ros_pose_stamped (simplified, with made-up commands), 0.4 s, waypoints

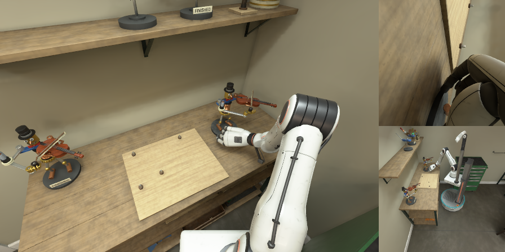R 715 -73 19, 81 5 -58, -7 100 0, 55, tips 24 13 177, 22 117 178, 9 62 99, -14 58 88, -30 57 80. Base. Head 0 45. Camera 22 155 803, 71 0 -71, 0 -100 0
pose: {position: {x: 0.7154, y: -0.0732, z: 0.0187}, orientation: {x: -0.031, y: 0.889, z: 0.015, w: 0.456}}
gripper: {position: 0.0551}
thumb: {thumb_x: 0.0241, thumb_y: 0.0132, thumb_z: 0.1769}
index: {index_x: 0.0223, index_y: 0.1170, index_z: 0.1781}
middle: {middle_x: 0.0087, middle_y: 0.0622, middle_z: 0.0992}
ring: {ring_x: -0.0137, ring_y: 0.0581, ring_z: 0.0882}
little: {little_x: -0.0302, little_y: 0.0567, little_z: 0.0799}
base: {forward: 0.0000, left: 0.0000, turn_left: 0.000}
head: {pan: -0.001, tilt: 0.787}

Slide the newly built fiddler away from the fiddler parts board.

pose: {position: {x: 0.8205, y: -0.0551, z: 0.0180}, orientation: {x: -0.033, y: 0.888, z: 0.017, w: 0.459}}
gripper: {position: 0.0405}
thumb: {thumb_x: 0.0222, thumb_y: 0.0222, thumb_z: 0.1769}
index: {index_x: 0.0221, index_y: 0.1100, index_z: 0.1780}
middle: {middle_x: 0.0087, middle_y: 0.0621, middle_z: 0.0999}
ring: {ring_x: -0.0138, ring_y: 0.0582, ring_z: 0.0879}
little: {little_x: -0.0299, little_y: 0.0568, little_z: 0.0800}
base: {forward: -0.0002, left: 0.0000, turn_left: 0.000}
